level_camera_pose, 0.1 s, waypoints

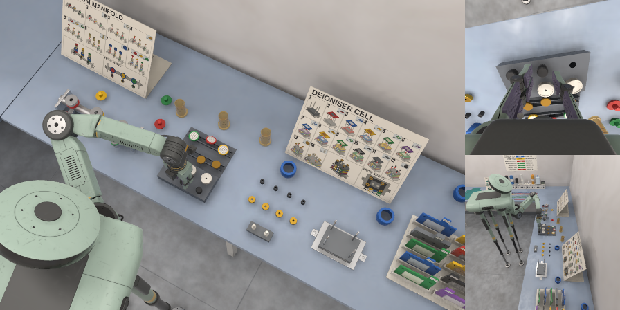R -211 1698 645, 0 100 0, -79 0 62, 37. Base. Camera 1771, -2 92 40, 100 2 0
R447925411500600500421500562037 B500500500

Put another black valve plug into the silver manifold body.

R447929411501600500421500562037
